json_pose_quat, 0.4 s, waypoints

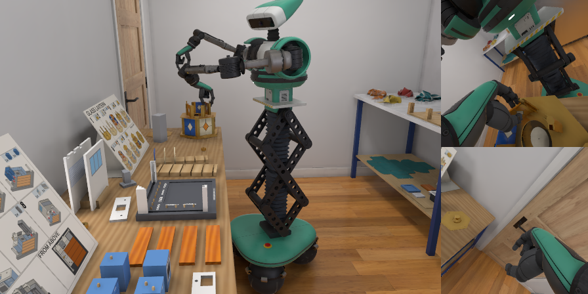R 399 -451 340, 0 0 -100, 99 -15 0, 19, tips 15 24 124, 15 71 125, 6 43 74, -10 40 66, -22 39 59. L 338 -128 163, -6 -3 -100, 98 20 -7, 17, tips 15 -31 124, 24 -63 126, 7 -63 126, -10 -39 62, -22 -39 56. Base. Camera 823 1744 513, -27 -92 -30, -96 29 -2
{"right": {"position": [0.399, -0.451, 0.340], "rotation": [0.000, 0.759, 0.651, 0.003], "gripper": 0.019, "thumb": [0.015, 0.024, 0.124], "index": [0.015, 0.071, 0.125], "middle": [0.006, 0.043, 0.074], "ring": [-0.010, 0.040, 0.066], "little": [-0.022, 0.039, 0.059]}, "left": {"position": [0.338, -0.128, 0.163], "rotation": [0.015, -0.632, -0.774, 0.031], "gripper": 0.017, "thumb": [0.015, -0.031, 0.124], "index": [0.024, -0.063, 0.126], "middle": [0.007, -0.063, 0.126], "ring": [-0.010, -0.039, 0.062], "little": [-0.022, -0.039, 0.056]}, "base": [0.000, 0.000, 0.000]}

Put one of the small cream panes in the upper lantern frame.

{"right": {"rotation": [0.002, 0.755, 0.656, 0.005], "thumb": [0.014, 0.022, 0.124], "middle": [0.006, 0.044, 0.074], "little": [-0.021, 0.039, 0.059]}, "left": {"position": [0.338, -0.128, 0.168], "thumb": [0.015, -0.030, 0.124], "index": [0.023, -0.063, 0.125], "ring": [-0.010, -0.040, 0.065], "little": [-0.021, -0.039, 0.060]}}
